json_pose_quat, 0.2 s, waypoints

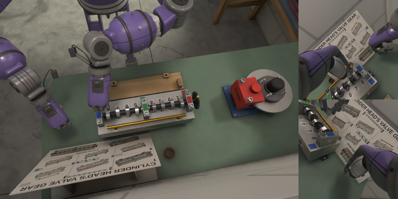R 592 -203 111, 0 0 -100, 91 42 0, 0, tips 15 37 124, 16 60 126, 6 45 63, -10 43 55. L 584 -54 211, 1 0 -100, -97 24 -1, 1, tips 15 -36 124, 16 -60 125, 7 -45 63, -10 -43 56. Base. Camera 843 51 868, -35 9 -93, 19 98 3
{"right": {"position": [0.592, -0.203, 0.111], "rotation": [0.001, 0.541, 0.841, -0.002], "gripper": 0.000, "thumb": [0.015, 0.037, 0.124], "index": [0.016, 0.060, 0.126], "middle": [0.006, 0.045, 0.063], "ring": [-0.010, 0.043, 0.055]}, "left": {"position": [0.584, -0.054, 0.211], "rotation": [0.005, -0.617, 0.787, -0.003], "gripper": 0.001, "thumb": [0.015, -0.036, 0.124], "index": [0.016, -0.060, 0.125], "middle": [0.007, -0.045, 0.063], "ring": [-0.010, -0.043, 0.056]}, "base": [0.000, 0.000, 0.000]}

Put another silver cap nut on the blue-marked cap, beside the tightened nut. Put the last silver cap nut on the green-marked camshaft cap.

{"right": {"position": [0.619, -0.094, 0.170], "rotation": [-0.002, 0.639, 0.769, -0.001], "thumb": [0.016, 0.049, 0.121], "index": [0.018, 0.049, 0.121], "ring": [-0.010, 0.043, 0.056]}, "left": {"position": [0.572, 0.082, 0.184], "rotation": [0.002, -0.543, 0.840, 0.000], "thumb": [0.016, -0.046, 0.121], "index": [0.017, -0.050, 0.122], "middle": [0.007, -0.045, 0.062]}}
